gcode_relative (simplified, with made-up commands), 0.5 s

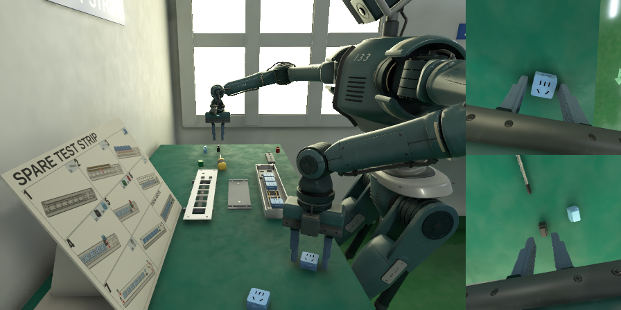R 525 -467 65, 0 0 -100, 100 4 0, 26. L 300 359 19, 0 0 -100, -92 38 0, 50. Base. Camera 453 887 402, 0 -96 -30, -100 0 0

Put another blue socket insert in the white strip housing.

T2 G91 G1 X-0.7 Y-0.1 Z-0.8 A0.0 B0.0 C0.0 S9.6
